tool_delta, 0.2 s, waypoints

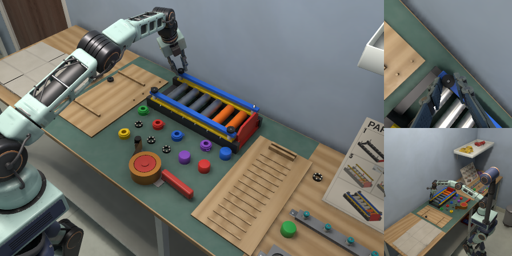R -32 809 1179, 20 94 27, 89 -29 36, 29. Base. Camera 924, 2 70 71, 100 -2 0

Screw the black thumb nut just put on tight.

R499499499501500522509 B500500500
